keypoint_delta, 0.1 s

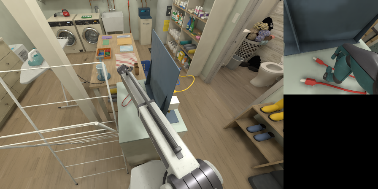R -44 724 714, 4 96 27, 80 13 -58, 12, tips 17 26 104, 18 70 105, 6 37 87, -9 31 78, -18 32 70. Base. Head 0 49. Camera 1682, 0 75 66, 100 0 0

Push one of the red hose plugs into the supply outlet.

R500513501496500504504501499t500500500i500500500m500500500r500500499l500500501 E500499
